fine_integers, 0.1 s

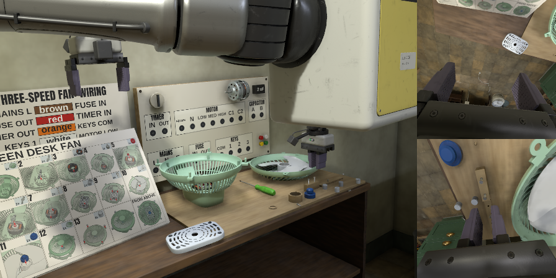R 352 -380 93, 0 0 -100, 100 -7 0, 18. L 416 306 402, 0 0 -100, 0 -100 0, 94. Base. Camera -314 591 431, 77 -60 -20, -62 -78 -6
35227,-38027,9277,-22984,-21408,-17,1788,41557,30591,40230,-31414,-16,9,9400,0,0,0

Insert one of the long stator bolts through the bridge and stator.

35327,-38028,8377,-22978,-21413,-18,1788,41564,30595,40239,-31414,-14,8,9400,1,3,0
